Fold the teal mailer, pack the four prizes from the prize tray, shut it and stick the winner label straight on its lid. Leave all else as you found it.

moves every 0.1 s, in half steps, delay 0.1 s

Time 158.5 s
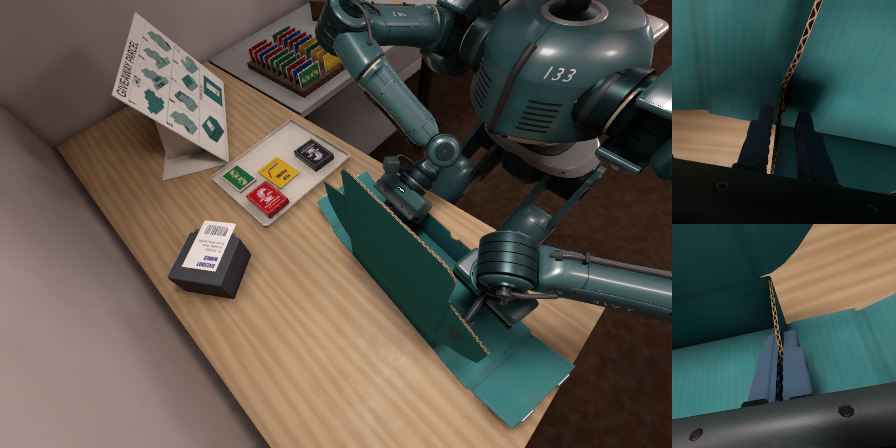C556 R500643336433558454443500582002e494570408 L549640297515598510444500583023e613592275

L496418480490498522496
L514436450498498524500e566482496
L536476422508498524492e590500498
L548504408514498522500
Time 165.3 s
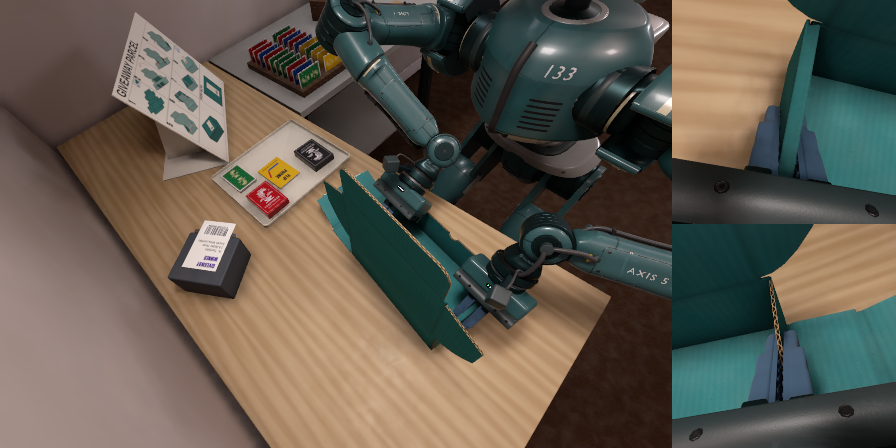C556 R500643337432558454444500583002e494570408 L536646288452581467443500582009e629598274

L500534498
hold
R502506496500498502500
hold
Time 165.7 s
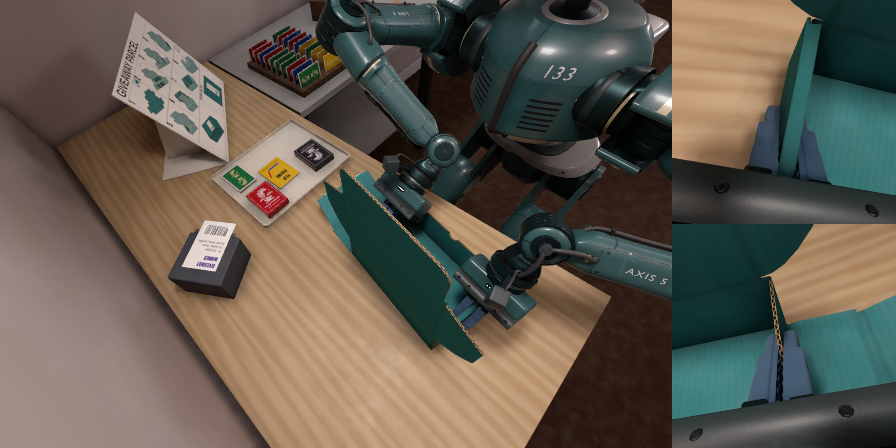C556 R500643337432558454444500583002e494570408 L536646288452582467443500582009e629598274

hold
L498522498
L498512498
L498502498
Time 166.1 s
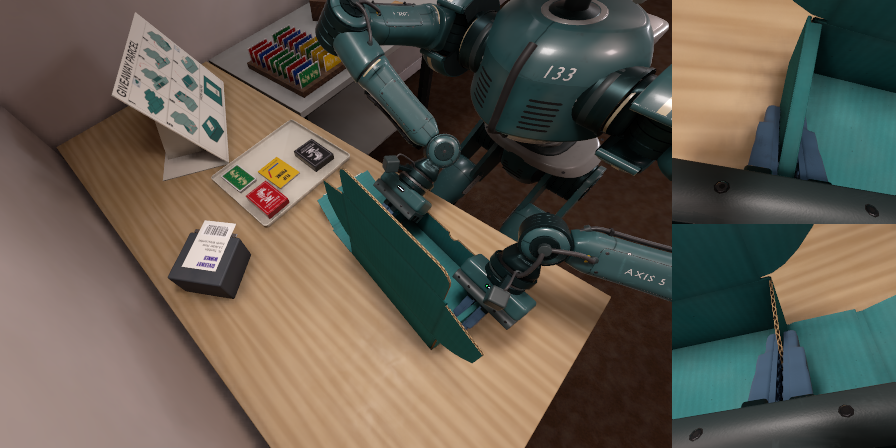C556 R500643337432558454444500583002e494570408 L536646288453582468443500582009e629598274

L498496498
L498494498
hold
hold
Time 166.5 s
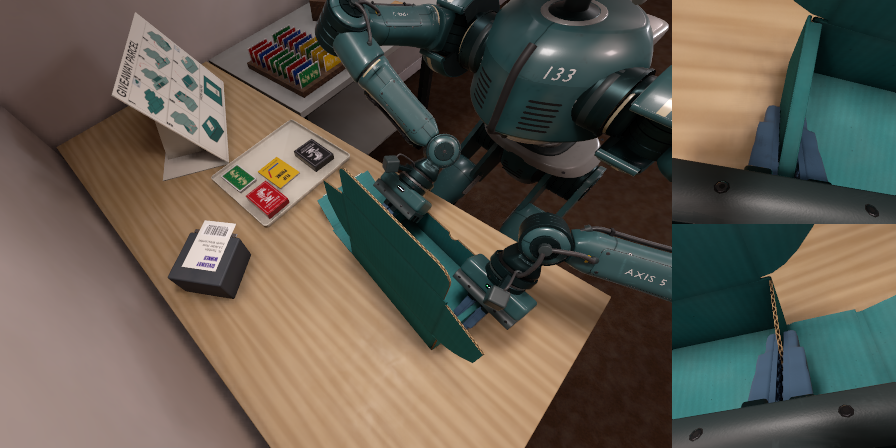C556 R500643337433558454444500583002e494570408 L536646288453582468443500582009e629598274

hold
L498504498e500492498
L498510498e502496500
L498514498
L498522498
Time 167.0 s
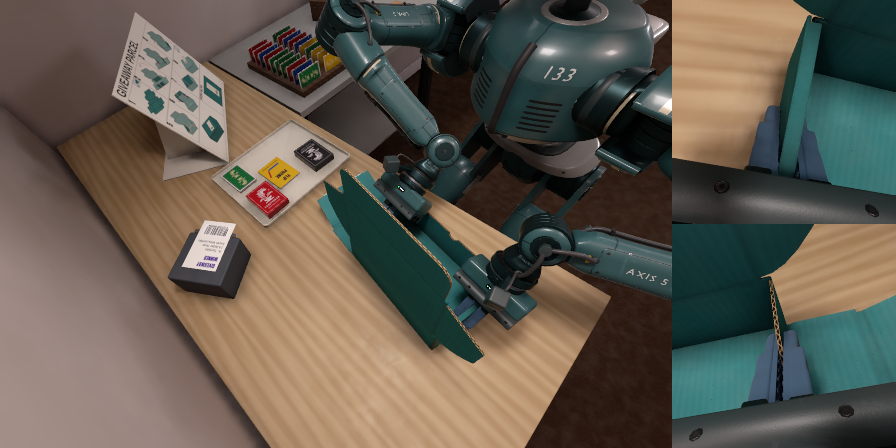C556 R500643337432557454444500583002e494570408 L536646288453582468443500582009e629597274

L498528498
L498534498
hold
hold
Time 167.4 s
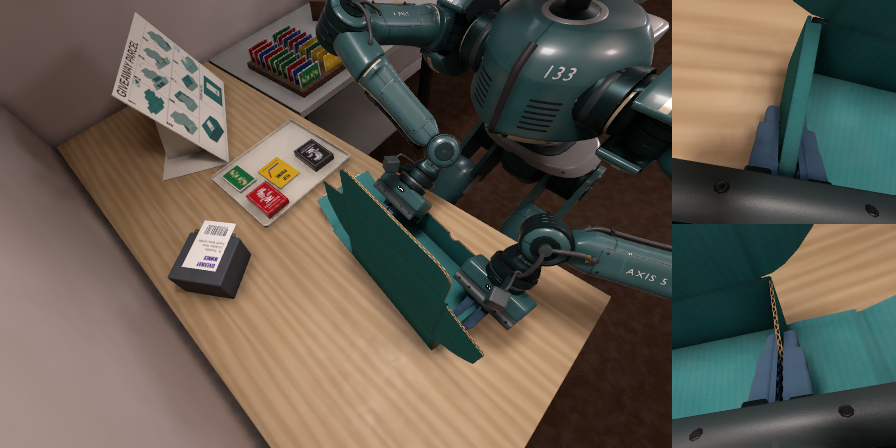C556 R500643337433558454444500583002e494570408 L536646288453582468443500582009e629597274

hold
L498520498
R500506496500498502518 L498508498
L498504498
R500506498
hold
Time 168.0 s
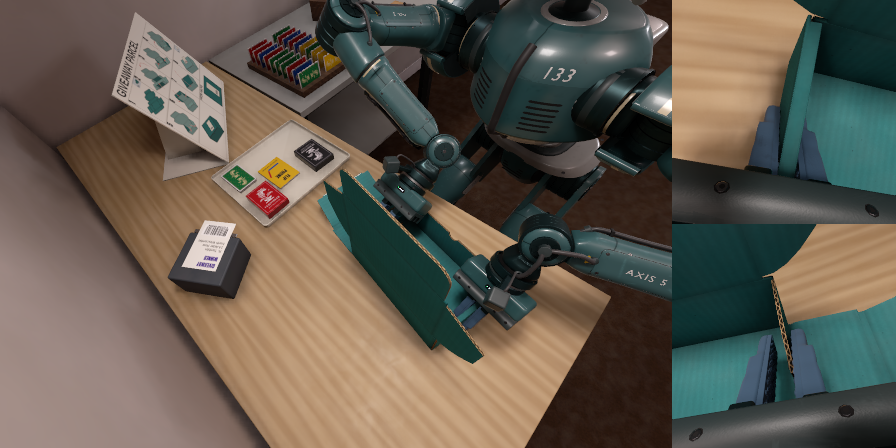C556 R500643336433558453443500582019e494570408 L536646288453582468443500582009e629598274

R500500500502500498500
R502468504514502480500
R502434512526502462500
R496436534526496450500
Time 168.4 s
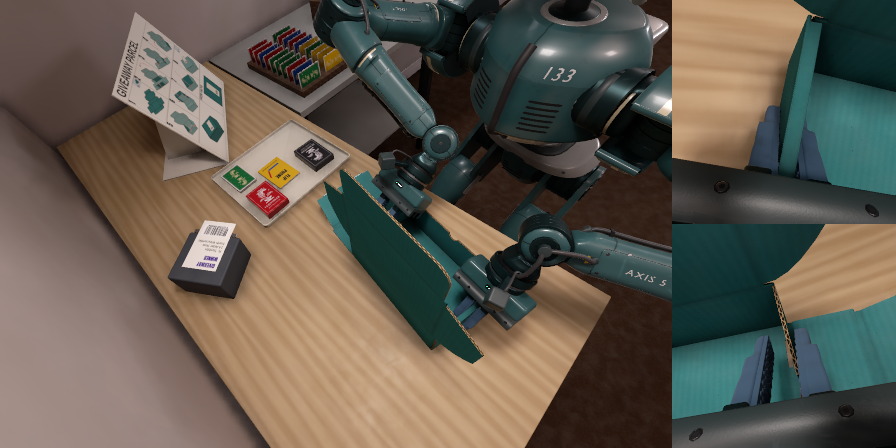C556 R500638337439568459444500583020e493568411 L536646288453582468443500582009e629597274

R484460558520492446495
R470488582510492450500 L498504498498500502500
R460508598504492452492
R456520606502490452500
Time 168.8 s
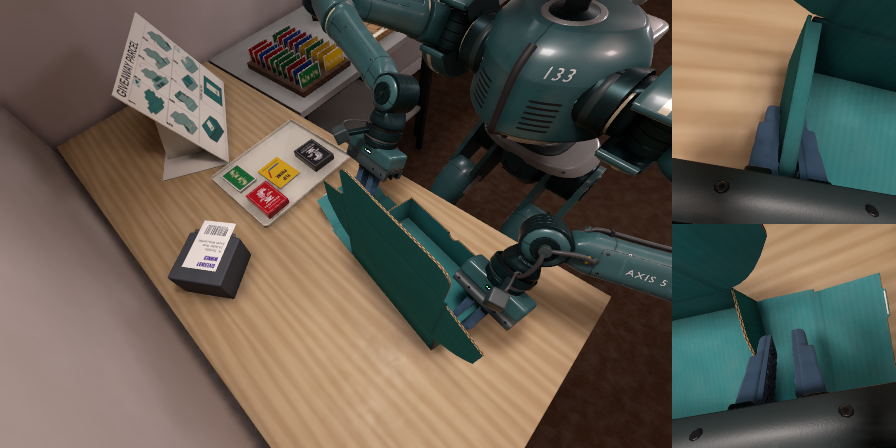C556 R494631355476591466441514580009e484569444 L536646288453582468443500582009e629597274

R458522606500490454500e495560640
R460528602500490454500e507560618
R460536592500492456491e514554594
R470548556500494466500
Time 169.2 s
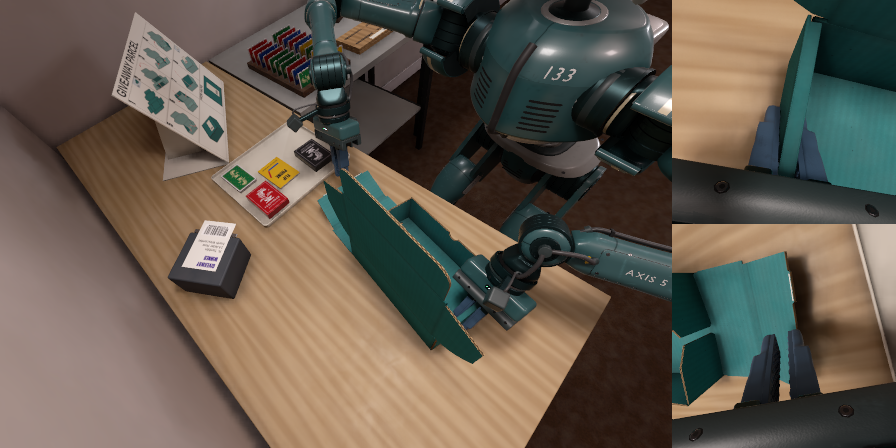C556 R486636375507593465443533576005e484579466 L536646288453582468443500582009e629597274

R484558518500496478500
R492562498500498486500
R496558490500500492500
R508536478500500496500
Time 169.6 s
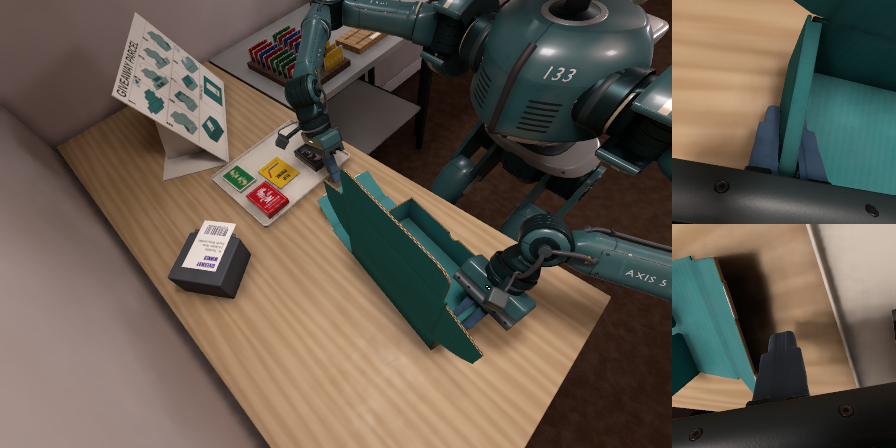C556 R483648379523591465448542574000e484587471 L536646288453582468443500582009e629597274

R518510470
R518490470
R516480474502500500510
R514472478502500500506
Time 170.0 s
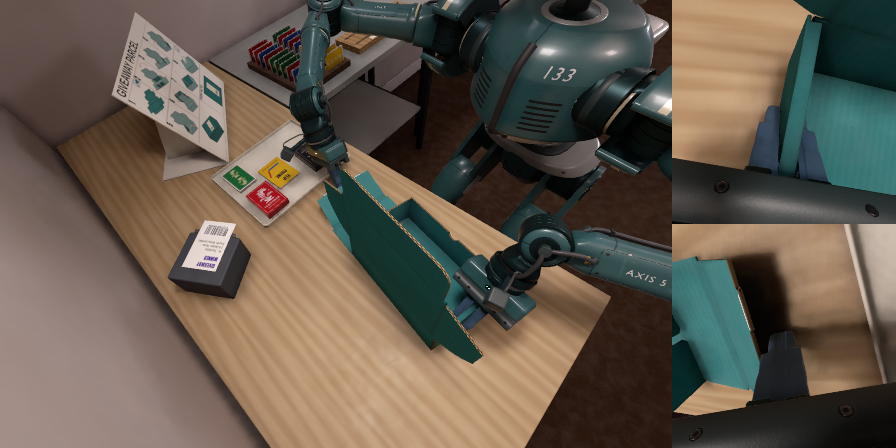C556 R486649373524591465448542574000e482588466 L536646288453582468443500582009e629597274

R514468480500500502507
R514468480500500502500e500474484
R514468478502500500505e498478476
R516470476502500500500e498482476
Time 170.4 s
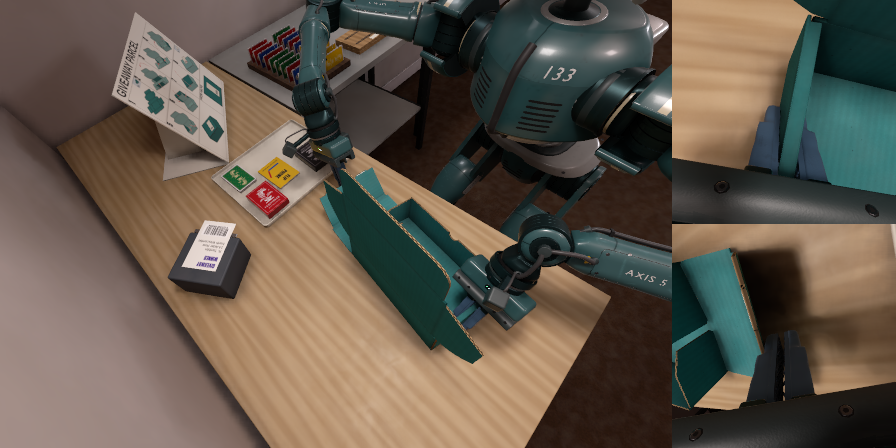C556 R489642369523591466448541575007e482584462 L536646288453582468443500582009e629597274

R518472474502500502505
R518470472502500504500
R520466470500500506509
R522464466498500514500
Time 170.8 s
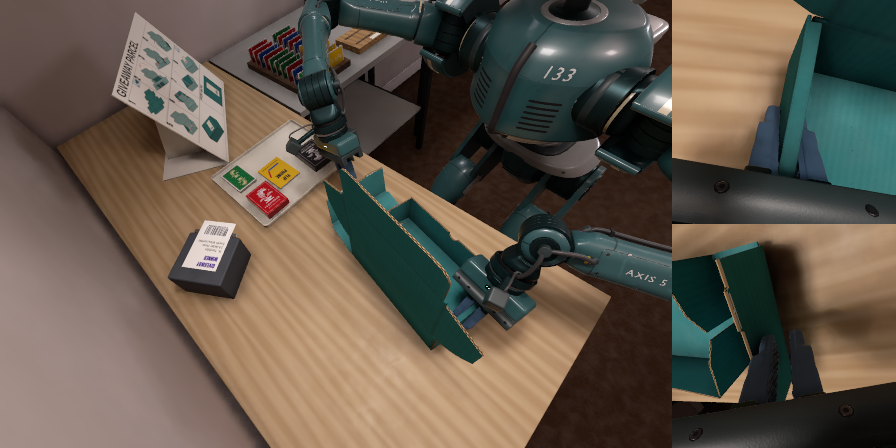C556 R494634362520592467447539575020e482579455 L536646288453582468444500583009e629597274

R526464460494500522509
R530470454492502524500
R530478452492502524510
R530488450492500526500
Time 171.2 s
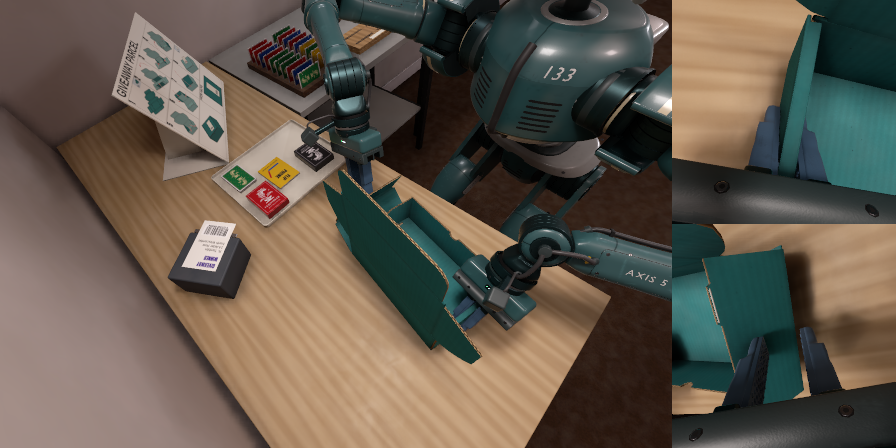C556 R499628354506593463442533575033e483573449 L536646288453582468444500583009e629597274

R532496446492500526510e516460442
R532506448492502526500
R530514450494504526512
R520520456502508530500
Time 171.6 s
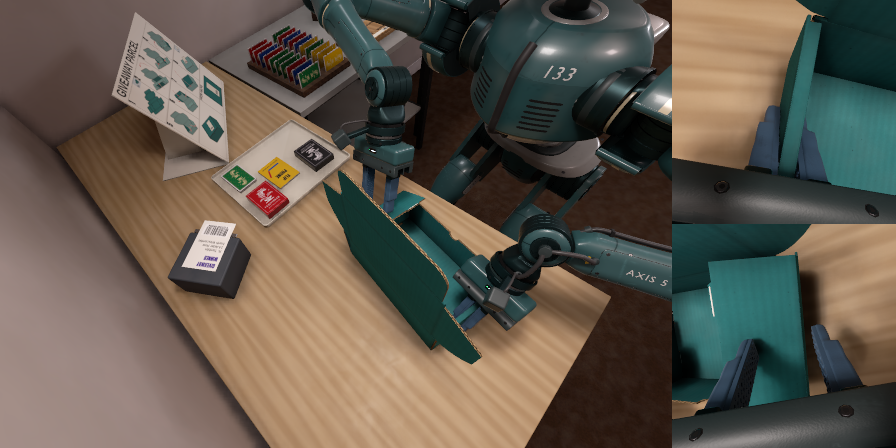C556 R506628342487590457437525573052e486565436 L536646288453582468444500583009e629597274

R510520464510512530500
R502512478510510520500
L498504500
hold
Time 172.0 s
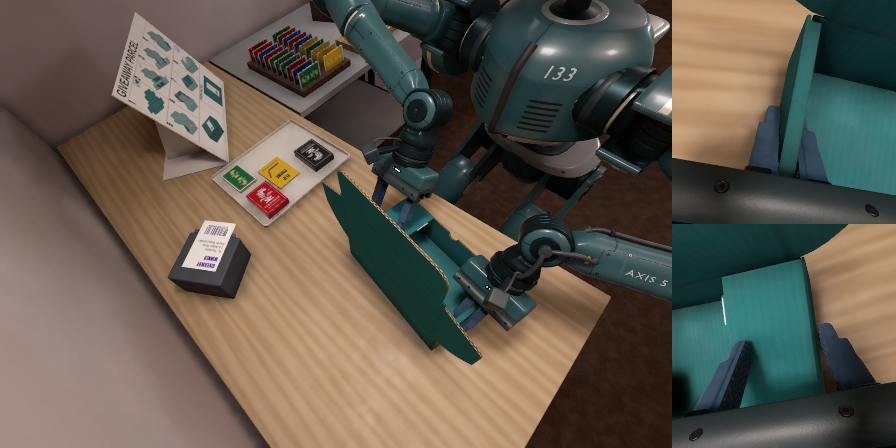C556 R509631336468587464439510578060e494559420 L536646288453582468443500582009e629597274

hold
R496520498508506510500
R494534496512512520496
R492538492508510518500
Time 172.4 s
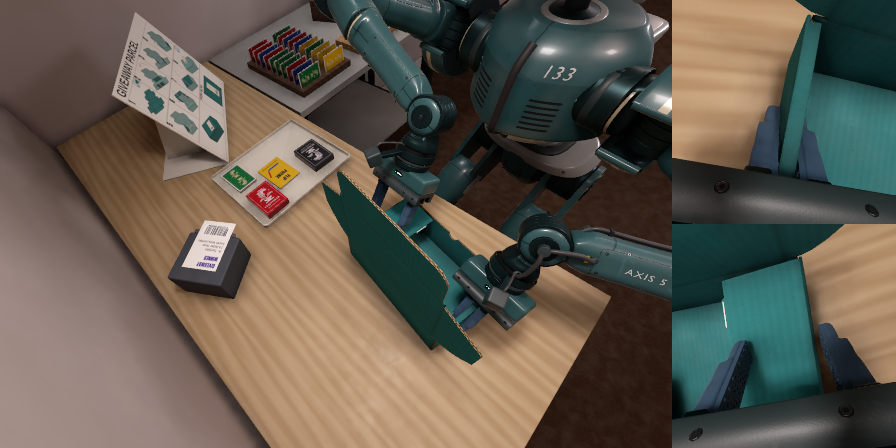C556 R508634336460586469442503581056e496559414 L536646288453582468443500582009e629597274

R488536492500504510489
R486534496496500508500
R486532496494498506486
R484530496
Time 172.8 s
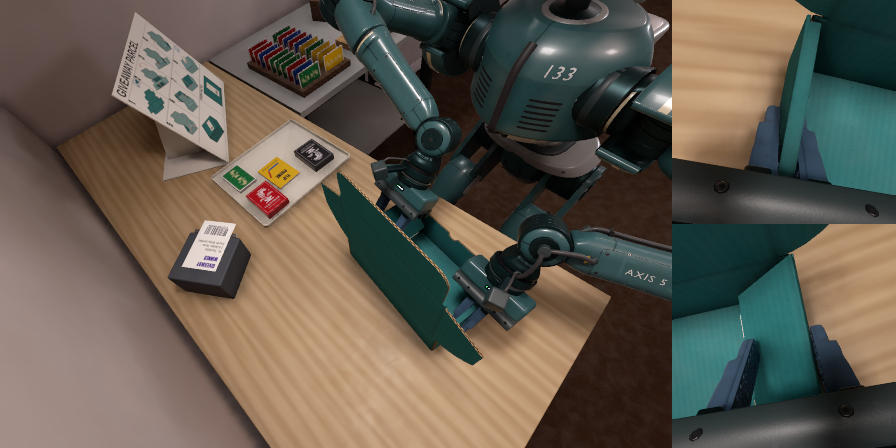C556 R505640335454583469443499582042e497561411 L536646288454582468443500582009e629597274

R488522498498500502490
R490516502498500502490
R494514504498498500490
R490514508500500500490
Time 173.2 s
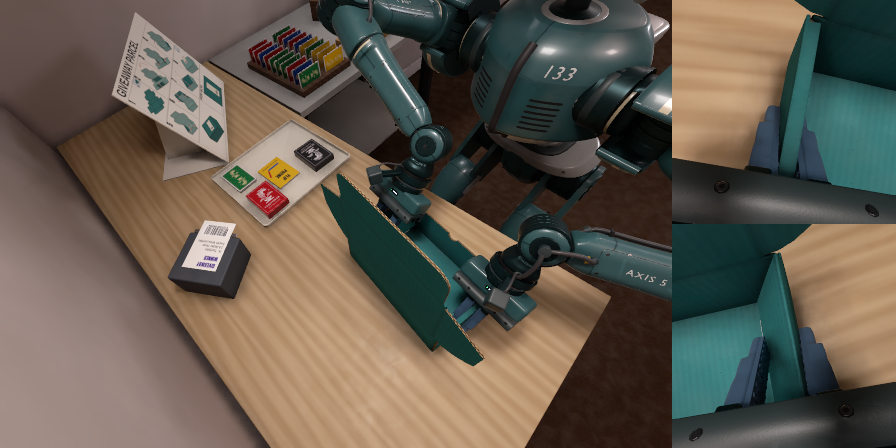C556 R503643336453582467443500582025e496563411 L536646288454583468443500582009e629597274

R490512510500500500490
R492510508502502500490
R494508504502502500492
hold
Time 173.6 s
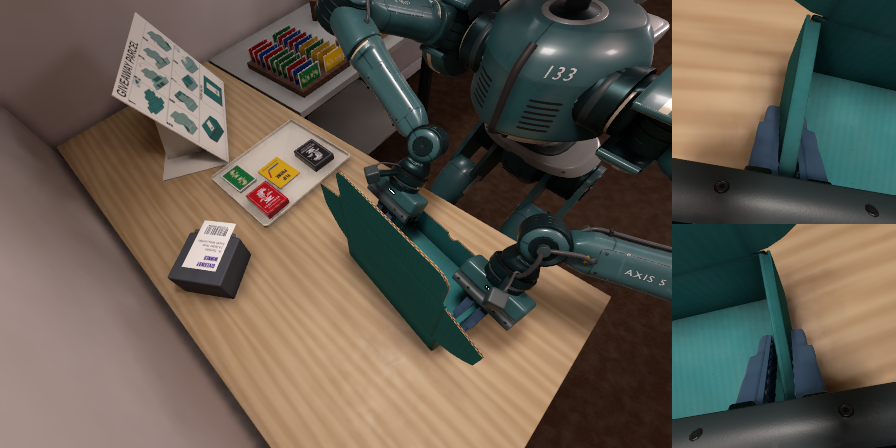C556 R502645337453582467443500582013e495563412 L536646288454583468443500582009e628597274

hold
R496504500502500500495
R498504500502500500495
hold
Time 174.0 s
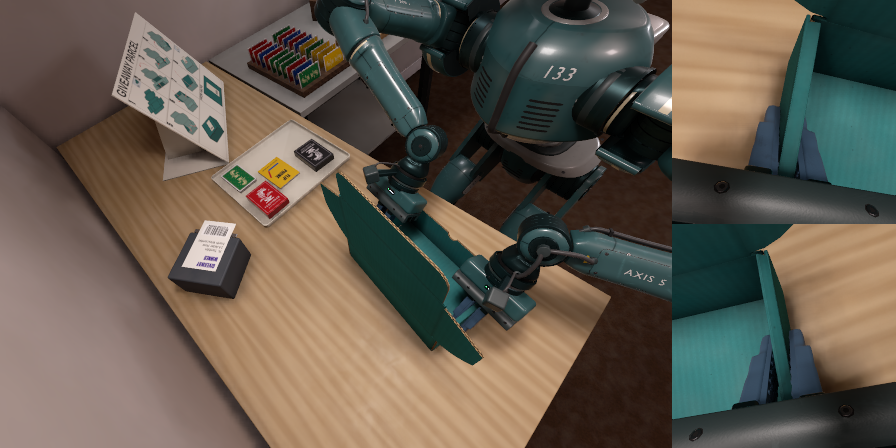C556 R502645338453582467443500582011e494563413 L536646288454583468443500582009e628597274

hold
R498504498
R498510498
R498516498
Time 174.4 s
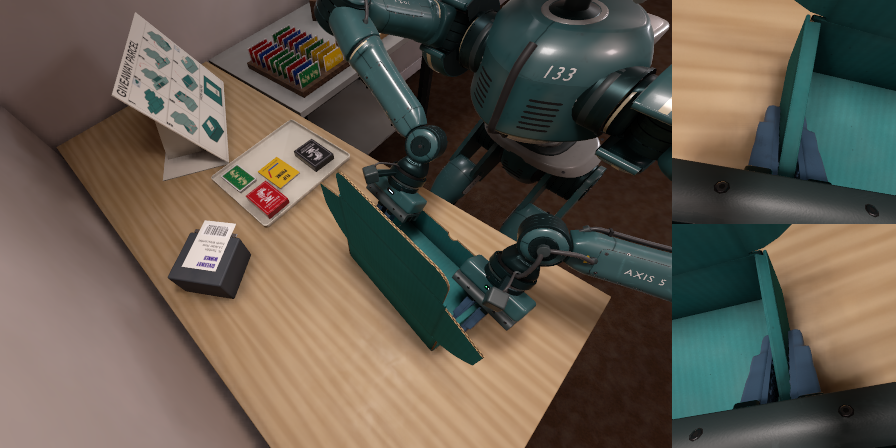C556 R502645338453582467443500582010e494563413 L536646288454583468443500582009e628597274

R498524498
R498530498
R500534498
R500534498
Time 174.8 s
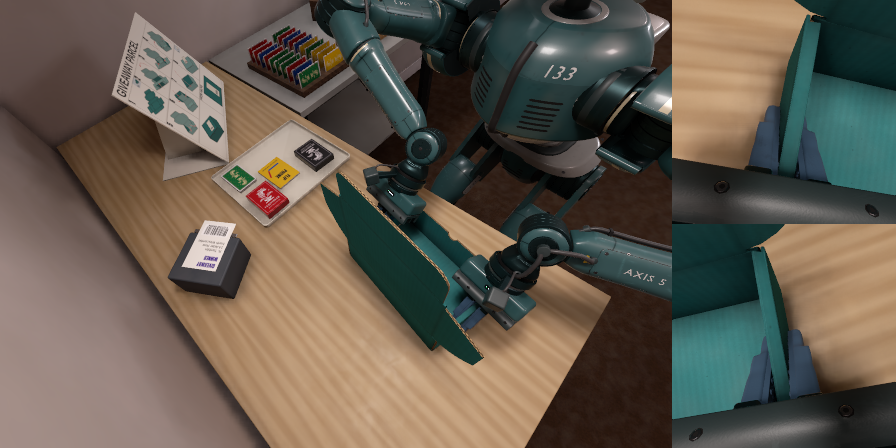C556 R501647338452581467443500582009e494565412 L536646288454583467443500582009e628597274

R500536498
R500540498e502514486
R500540498
hold
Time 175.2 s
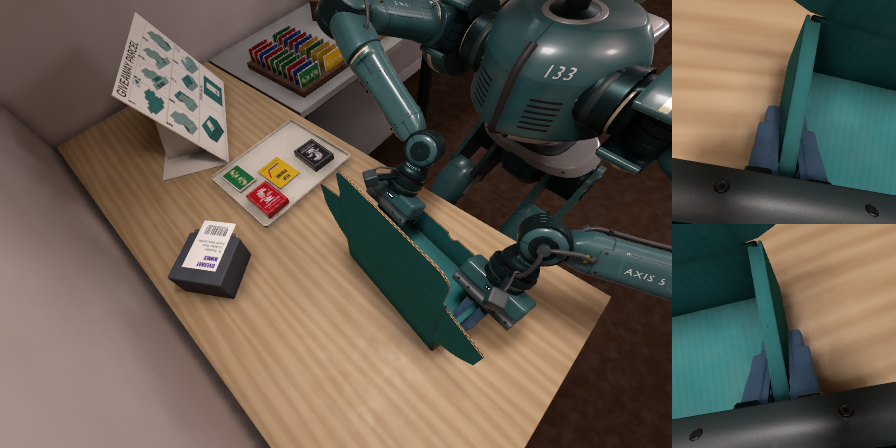C556 R502648338453582467443500582009e494565411 L536646288454583467443500582009e628597274

hold
R500516498 L498500500
R500502498500500502515 L498496500498502502515
R500498498 L498494500
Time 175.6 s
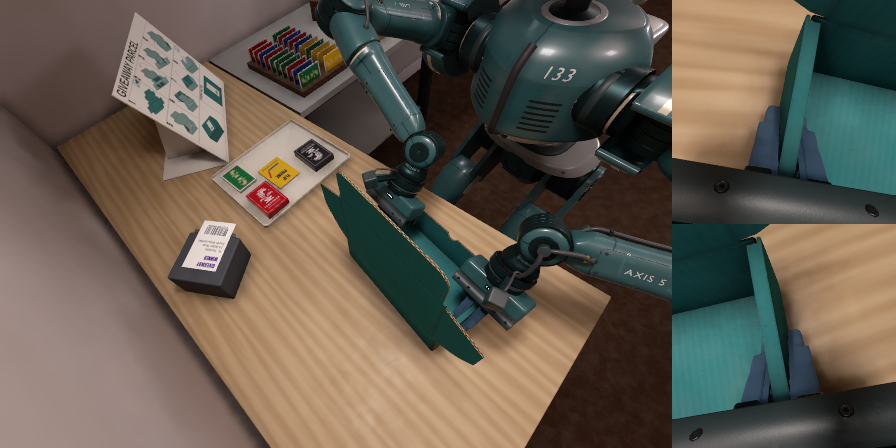C556 R502648338454583468443500582013e494565412 L536646288454582467443500582014e628597274

hold
L500500500500500502500
R500496500 L502496500
R510466504504500494500 L508470504504500494500
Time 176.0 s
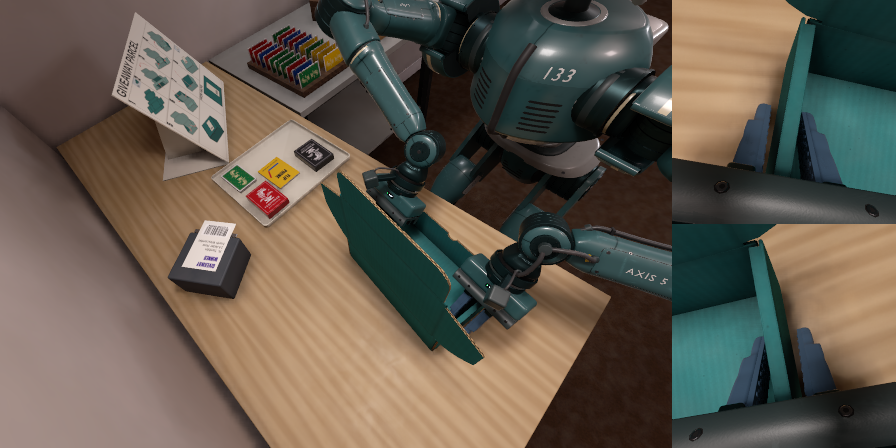C556 R502648338453582468443500582024e495564412 L536646288453582467443500582024e629597274

R518432512508500486500 L514442510508500488500
R518416518510500484500 L518428512510500486500
R510418522512500484500 L518426512510500484500
R478426536508500488500 L512420510508500488500e490460502
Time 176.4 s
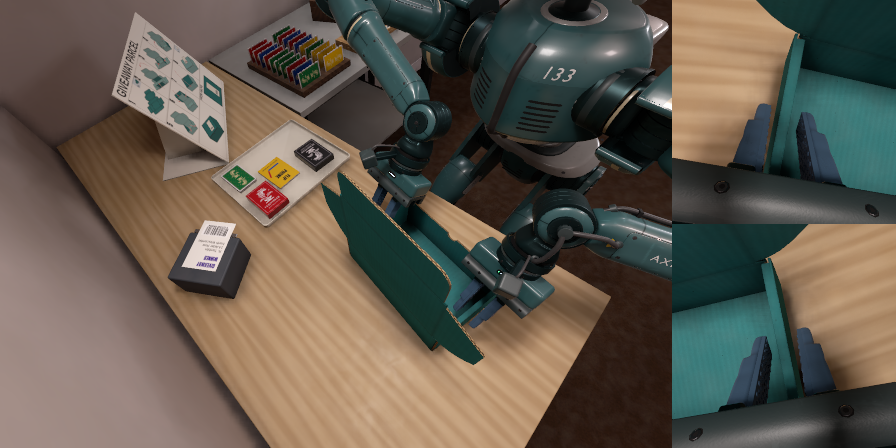C556 R505631341463589474443500582024e495557420 L540631291461588473443500582024e628591274

R448438550504500494500 L508420508506500492500
R460464536 L504450504
R486490510
hold
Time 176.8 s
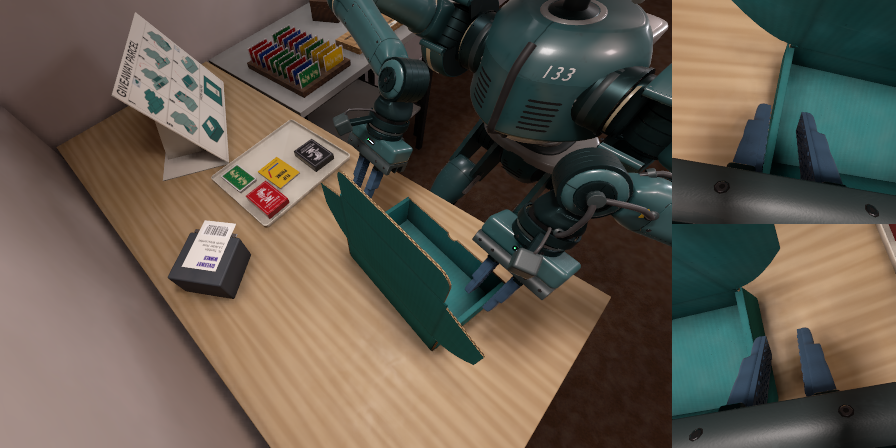C556 R497622348465591476443500582024e493555431 L541619292465590476443500582024e627586275

L500502500
hold
hold
B497502505
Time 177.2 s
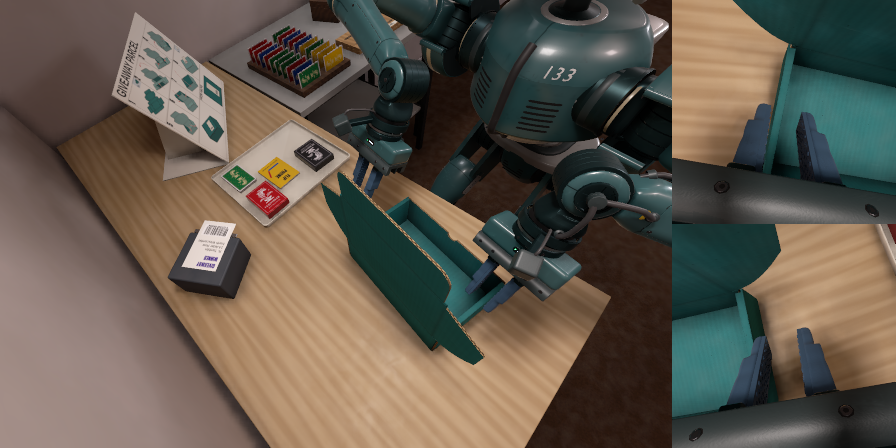C556 R497622348465591476443500582024e493555431 L541620292465590476443500582024e626586275

L500500500 B490507519
B482512533
R506498500 B479515539
B484512531
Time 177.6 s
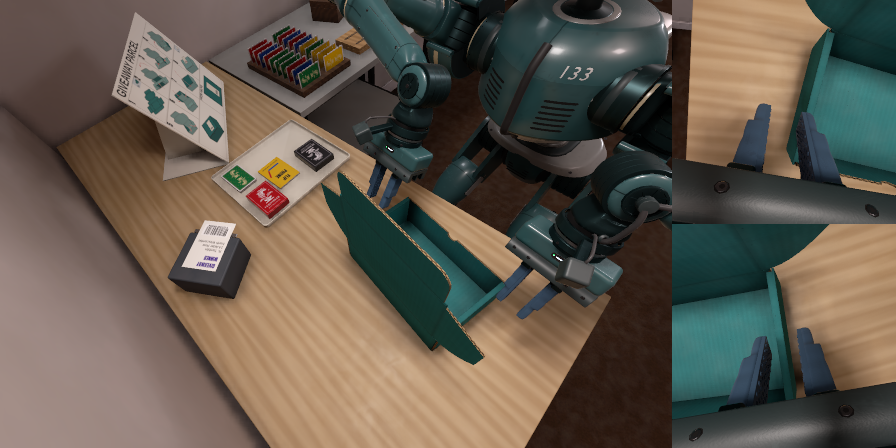C556 R511622340467591473436500577024e499555422 L559620287467590473436500577024e645586278

hold
L494502502500500498500
hold
hold
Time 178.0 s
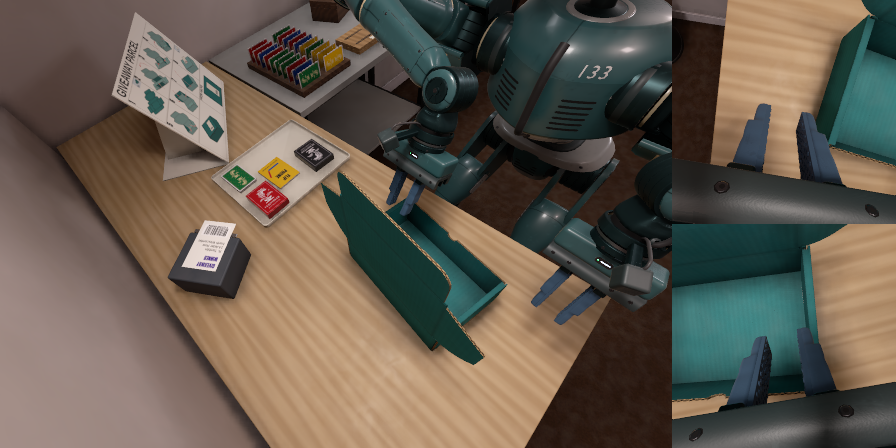C556 R514622338468591472434500576024e501555419 L563620287468590472435500576024e650586279

hold
hold
R496502506500504498513 L498496498500504498500
R472508540496526486500 L488482492502530492500
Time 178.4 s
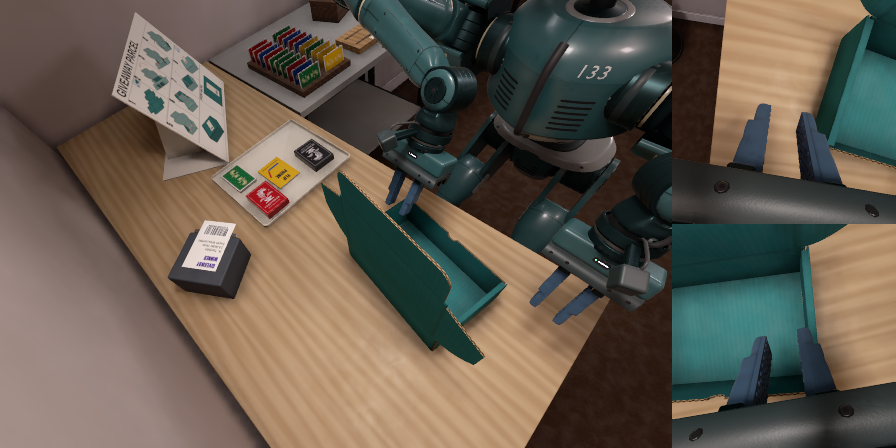C556 R514622338468591473435500576028e500555420 L563619286468591473436500577024e650586279

R448514578494550474522 L474466486504558484500
R436516596494560470500 L468456482504570482500
R438518596496562472517e478526598 L470456482504572486503
R438518594498562474500e488526594 L470458482504572492500
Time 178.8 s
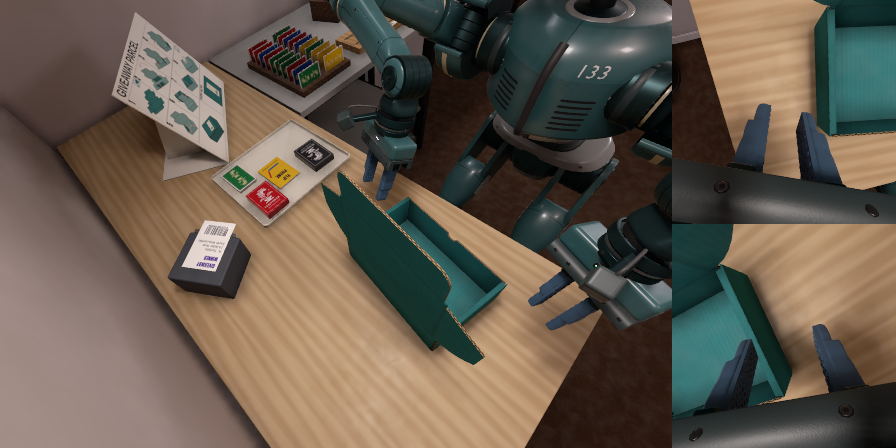C556 R501626357477595481474513596058e494561440 L557611283470595491480502598027e643584278

R438516596498564476517e492532592 L470458480506572494500
R436516596500564476500e498532586 L470458480506574498500
R438516594504564478517 L470458482506574502500
R438516594506564480500 L470458482506572506500
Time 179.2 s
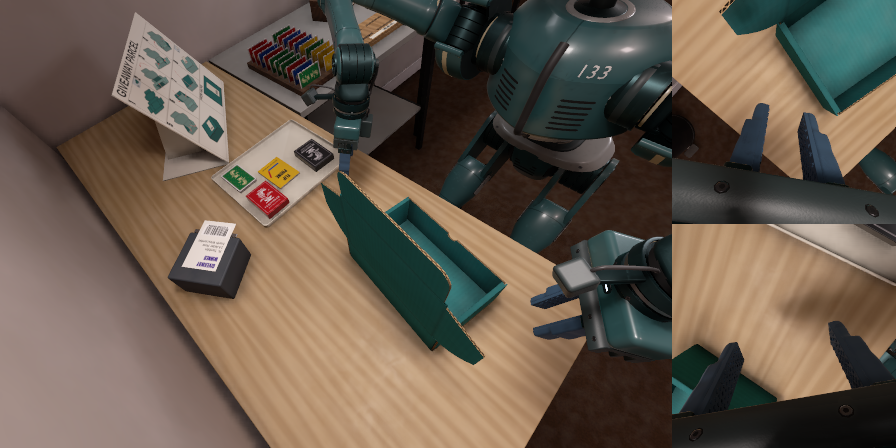C556 R488629376487598488519514597080e493567455 L551602279472595510529498596027e635582279

R436518596506566480518 L468458482508572510503
R438518594508564482500 L470460482508570514500
R444516586510560486500 L474462482508566516500
R464510554508538492500 L484476488504542512500
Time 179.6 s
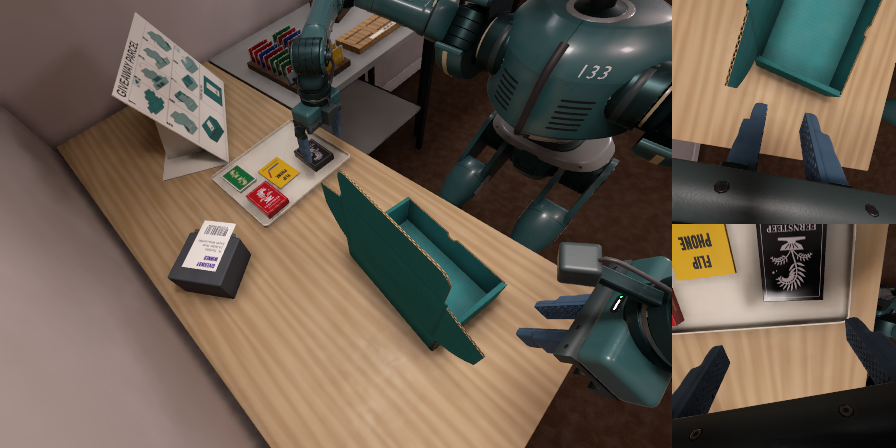C556 R474633396498600497565503576102e494575469 L545592275475592531575498567030e621579281

R488504518
L500500498
R500498498
hold
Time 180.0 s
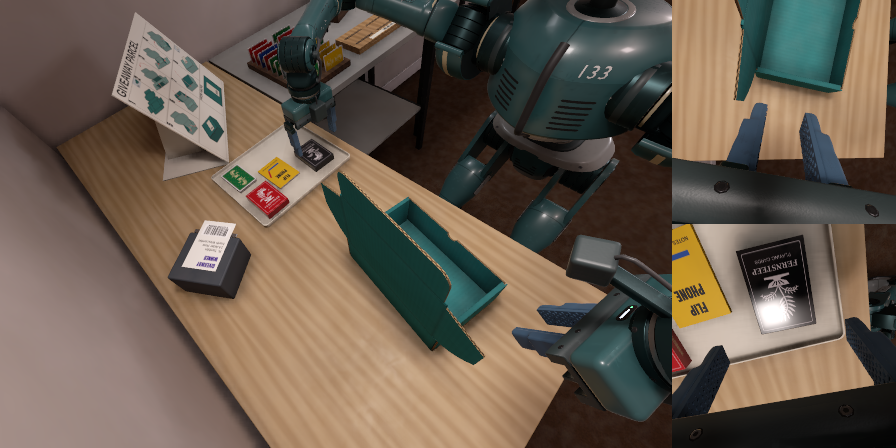C556 R471633401500600500573500568102e495577472 L543590274476591535582500557030e615577283

hold
hold
R488532518500502500486
R476562536500502500482
R478566534500502500500
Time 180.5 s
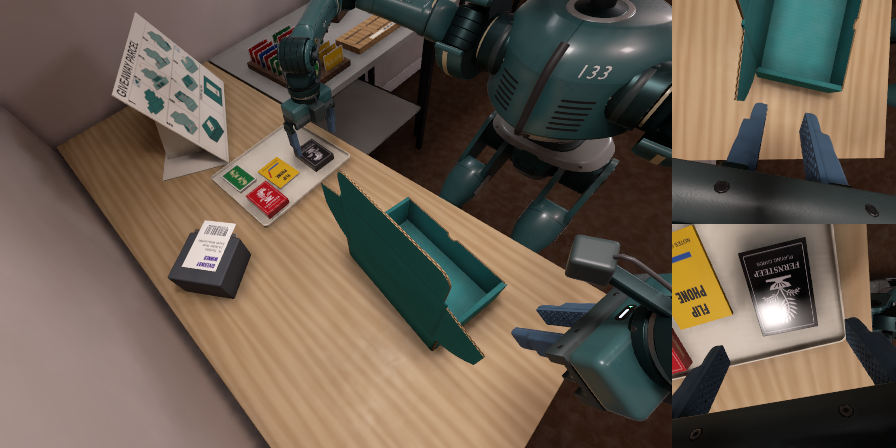C556 R469638404500600500573500568093e495581475 L543590274476591534582500557030e615577283

R486552518e500530512
R494546508e498528506
R498540502 Le502494500
R500524500
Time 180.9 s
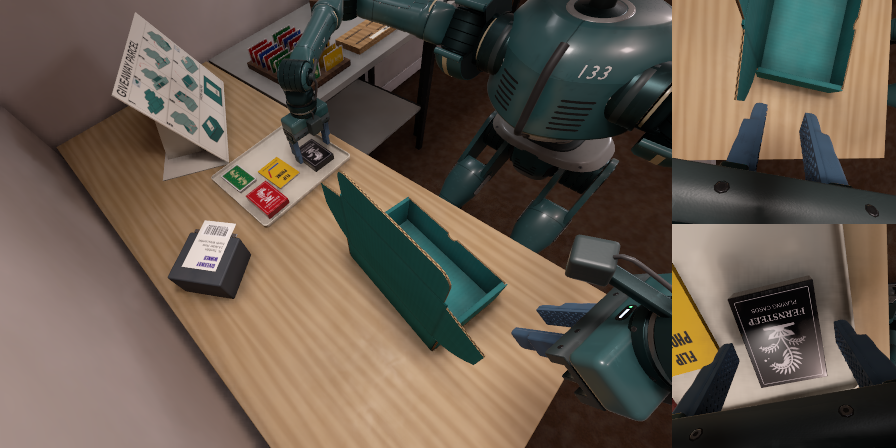C556 R467650408500600500574500568084e495586476 L543590274476591534582500557030e615577283

hold
hold
R500498500500500500474
hold
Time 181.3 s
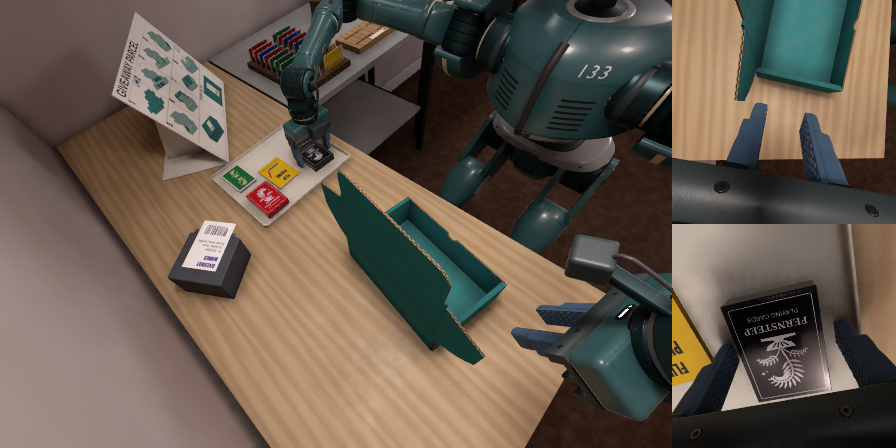C556 R467652408500600500574500568084e495586476 L543590274476591534582500557030e615577283

R500500500
hold
hold
hold
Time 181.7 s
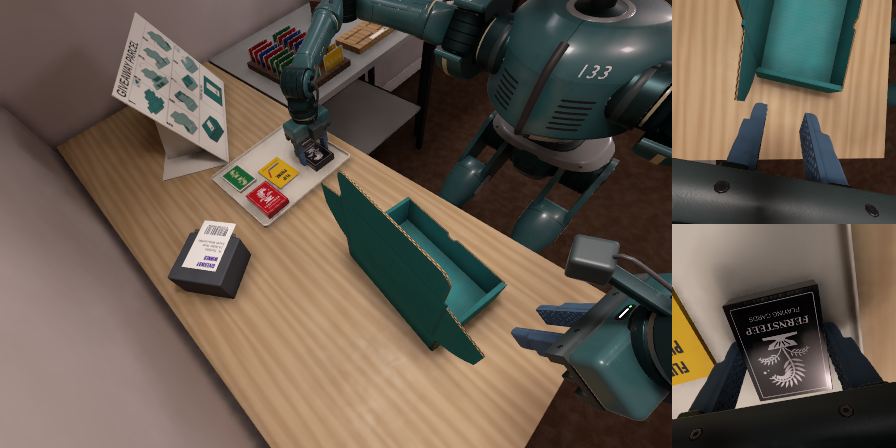C556 R467651407500600500574500568065e495586476 L543590274476591534582500557030e615577283

hold
R500500500500500500490
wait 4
R500468500
R504438496
R524426470500502500500
R544432440500504500500
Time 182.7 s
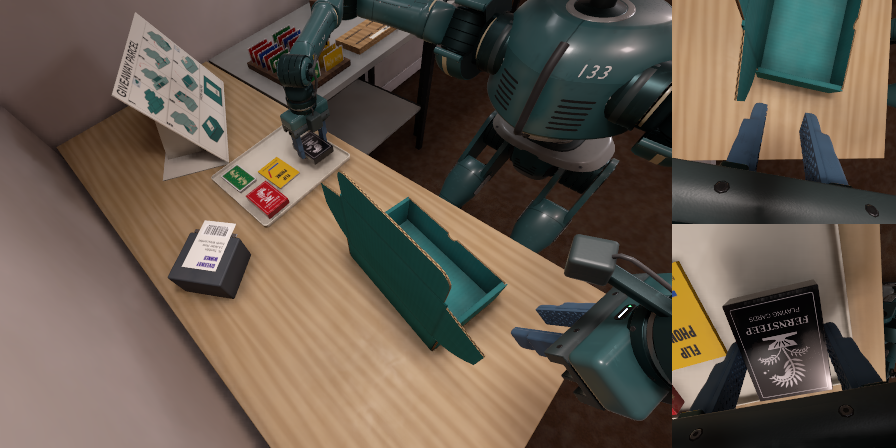C556 R468643406500600500574500567065e495584477 L543590274476591534582500557030e615577283

R562444418500504500500
R572454406500504500500e484450428
R574460402500504500500
R574462398500506500500
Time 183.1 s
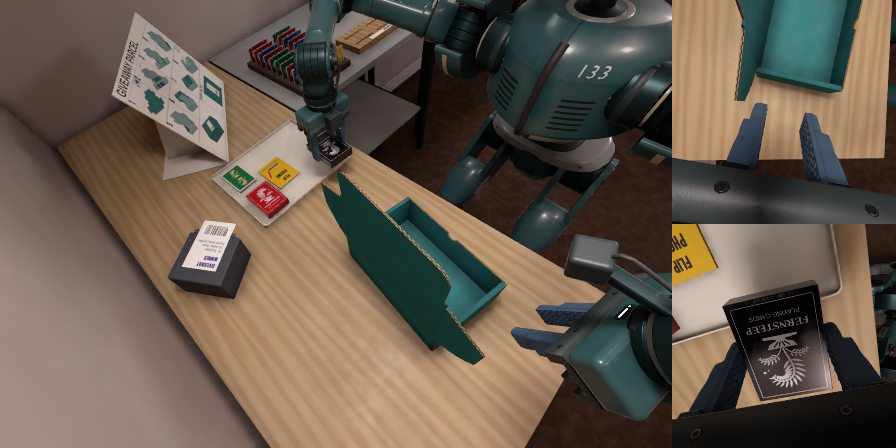C556 R482631388499600501576500565065e492576465 L543590274476591534582500557030e615577283

R574466396
R572472394498504498500e504460396
R568484392498506498500e513466390
R567492386498506500500e519476384
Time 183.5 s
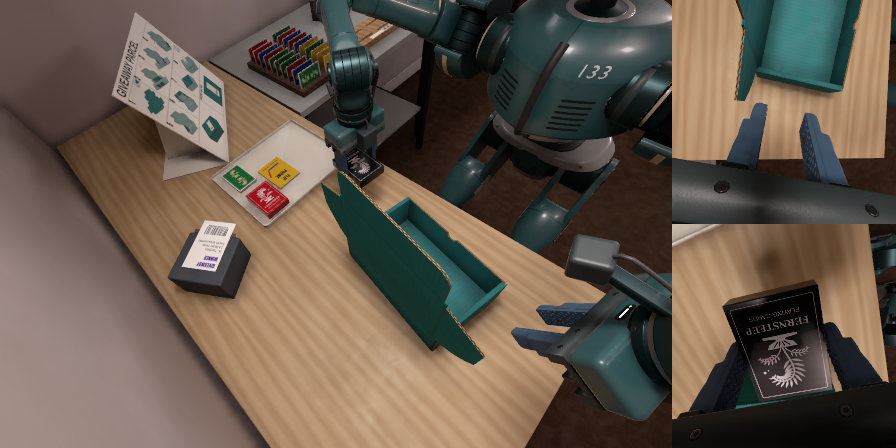C556 R500624362500600501579500561065e492564436 L543590274476591534582500557030e615577283

R563504384498506500500e527488380
R559512382498506500500
R555518382498504500500
R549518390498504500500
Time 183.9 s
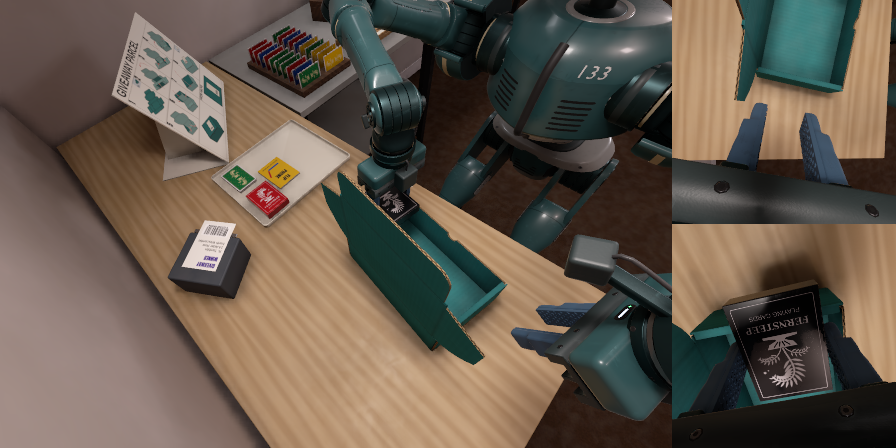C556 R514626336500600501581499558065e500564409 L543590274476591534582500557030e615577284

R530512432
R508504478
hold
hold
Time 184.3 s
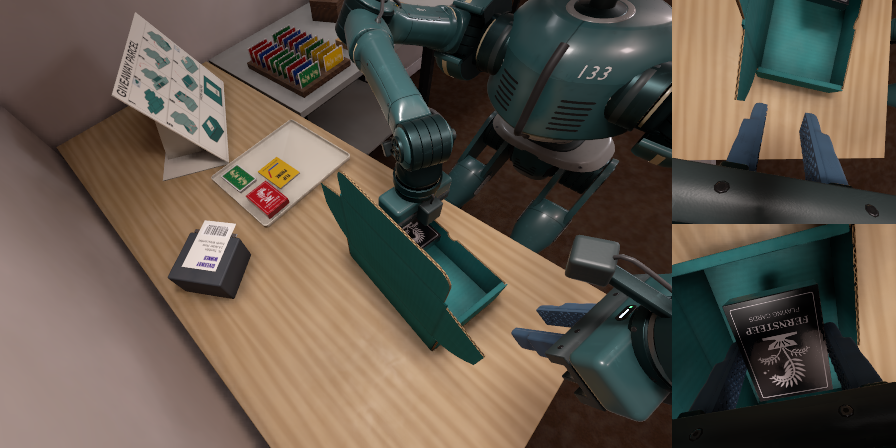C556 R518627327500600500582500557065e504565401 L543590274476591534582500557030e615577284

hold
R500500500
R494514500
R484536500500498500500
R482556500
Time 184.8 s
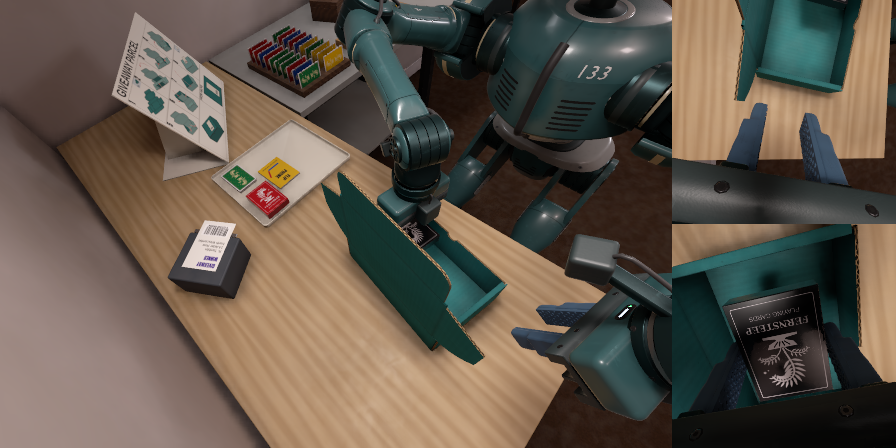C556 R518629327500600500582500557065e503566401 L543590274476591534582500557030e615577284

R490564500
R496566500e494524492
R500562500
R500552500
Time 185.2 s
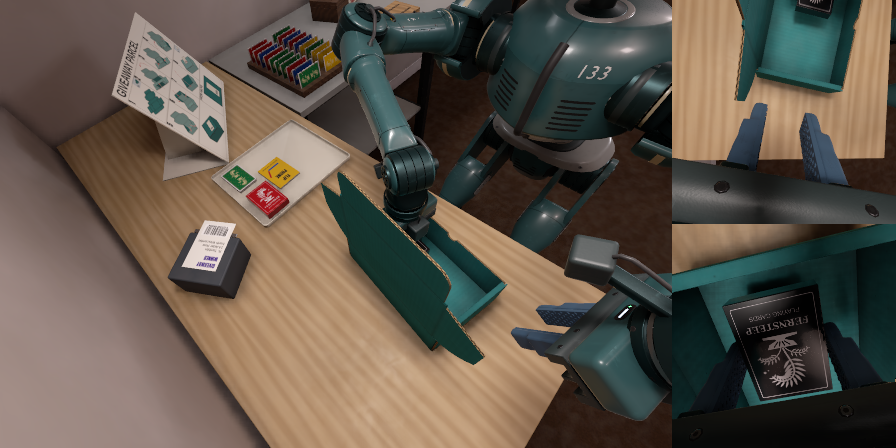C556 R515644327500600500582500558065e501573399 L543590274476591534582500557030e615577283

R500538500
R500522500500500500512
hold
hold
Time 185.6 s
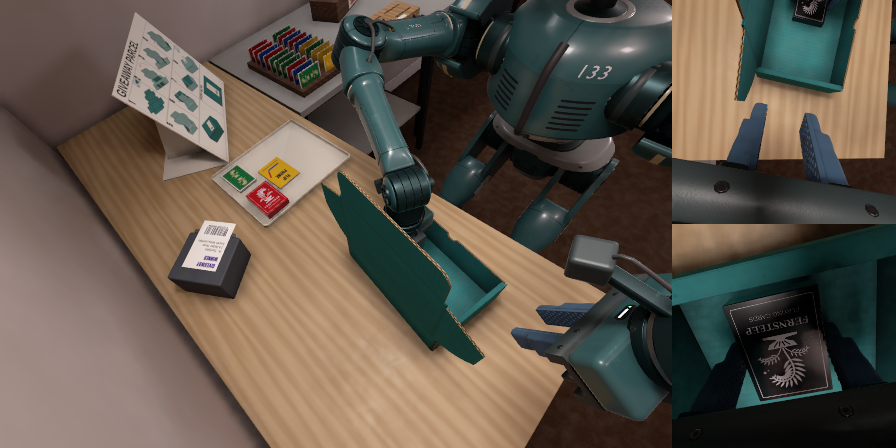C556 R515651327500600500582500558068e500576399 L543590274476591534582500557030e615577283

hold
hold
hold
R500460500
R500420502
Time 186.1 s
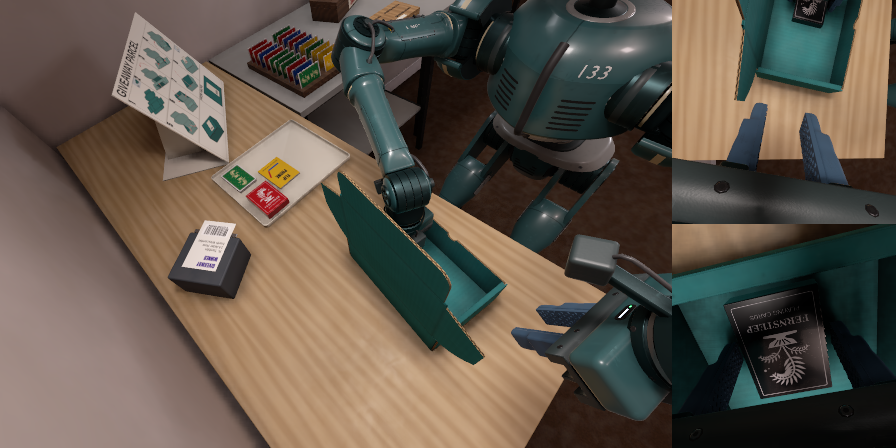C556 R515650327500600500581500558077e500576399 L543590274476591534582500557030e615577283

R498408506
R494416514502498500504
R474436548502496500500
R454460584500496500507e470472586
